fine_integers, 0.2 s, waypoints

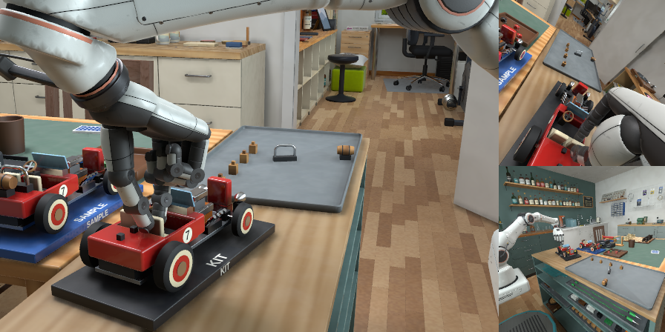R 641 219 859, -3 -4 -100, -29 -96 5, 0, tips 21 50 176, 24 77 179, 9 64 89, -14 61 80, -31 59 72. Base. Camera 317 824 1137, 29 -91 -30, -95 -31 1
64088,21906,85930,30655,-4572,-399,0,2058,5028,17619,2356,7716,17850,894,6422,8927,-1403,6101,7962,-3122,5938,7239,0,0,0

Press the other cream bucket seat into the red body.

64061,21930,86017,30662,-4570,-421,15,2062,4879,17525,2325,7726,17774,890,6424,8916,-1421,6137,7932,-3030,5846,7286,3,6,1
